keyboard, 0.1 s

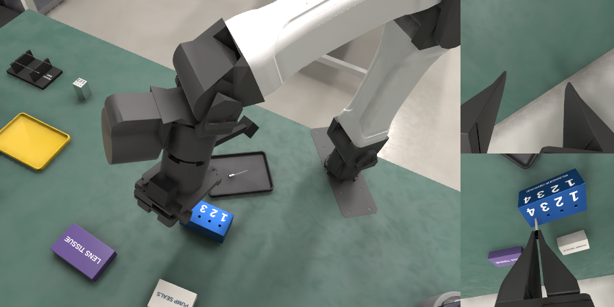R -23 485 223, -18 95 -25, 82 0 -57, 5. L 40 442 -233, 4 100 5, 20 4 -98, 75. Camera 1409, 7 84 54, 100 -8 0

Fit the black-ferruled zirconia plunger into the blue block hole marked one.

R> r8 x5
